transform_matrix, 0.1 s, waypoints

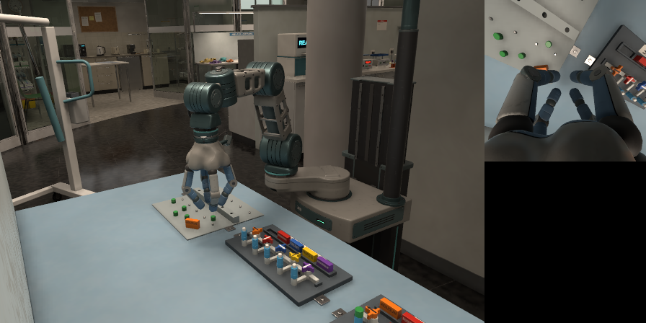R 557 104 98, -1 0 -100, 24 97 0, 32, tips 0 -26 158, 25 0 158, 0 25 158, -25 0 158. Base. Camera 928 916 502, -47 -82 -32, -86 51 -3
matrix: -0.971 0.240 -0.008 0.557 0.240 0.971 0.001 0.104 0.008 -0.001 -1.000 0.098; gripper: 0.032; thumb: 0.000 -0.026 0.158; index: 0.025 0.000 0.158; middle: 0.000 0.025 0.158; ring: -0.025 0.000 0.158
base: 0.000 0.000 0.000

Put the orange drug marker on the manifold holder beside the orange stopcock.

matrix: -0.991 0.134 -0.005 0.595 0.134 0.991 0.000 0.056 0.005 -0.001 -1.000 0.090; ring: -0.026 0.000 0.158
base: 0.000 0.000 -0.001
